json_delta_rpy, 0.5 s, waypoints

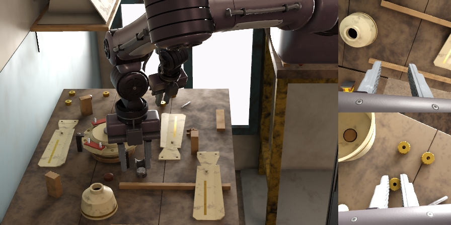R 421 -343 18, 21 -37 -90, -86 -50 1, 18. L 441 166 142, 0 0 -100, -98 -19 0, 42. Base. Camera 286 1169 861, 7 -86 -50, -100 -6 -3

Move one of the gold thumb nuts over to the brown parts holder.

{"right": {"position": {"x": 0.2, "y": 0.4, "z": -0.9}, "rotation": {"roll": 0.1, "pitch": 0.0, "yaw": 0.1}, "grip": 0.26}, "left": {"position": {"x": 0.3, "y": -0.2, "z": -0.2}}, "base": {"forward": 0.1, "left": 0.1, "turn_left": 0.0}}
